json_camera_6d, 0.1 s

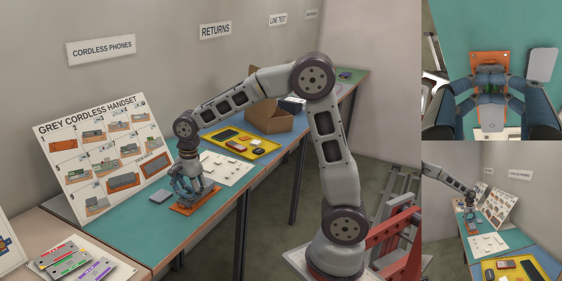R -74 181 1139, -3 91 42, -83 -25 49, 0, tips 18 -8 130, 18 4 128, -18 5 127, -18 -7 128. Base. Camera 1467, 2 -91 -41
{"arm": {"position": [-0.074, 0.181, 1.139], "rotation": [-0.554, 0.336, -0.762, -0.832, -0.254, 0.493], "gripper": 0.000, "thumb": [0.018, -0.008, 0.130], "index": [0.018, 0.004, 0.128], "middle": [-0.018, 0.005, 0.127], "ring": [-0.018, -0.007, 0.128]}, "base": [0.000, 0.000, 0.000]}

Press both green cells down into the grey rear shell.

{"arm": {"position": [-0.073, 0.191, 1.142], "rotation": [-0.553, 0.333, -0.764, -0.833, -0.243, 0.497], "gripper": 0.000, "thumb": [0.018, -0.008, 0.130], "index": [0.018, 0.004, 0.131], "middle": [-0.018, 0.005, 0.130], "ring": [-0.018, -0.004, 0.130]}, "base": [0.000, 0.000, 0.000]}
